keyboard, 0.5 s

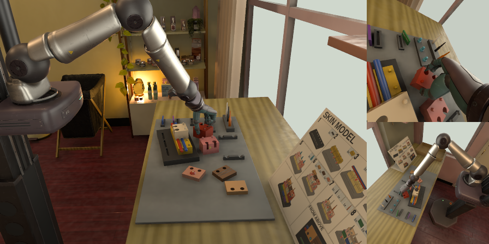R 61 552 1077, 0 100 0, 65 0 76, 48, tips 15 15 124, 24 78 125, 7 78 125, -9 40 60, -21 39 54. Base. Camera 615, -2 43 90, 100 4 0

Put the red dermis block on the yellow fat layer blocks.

> a5 r69 s21 q21 x15 ring -1 1 -3 little -1 1 -2
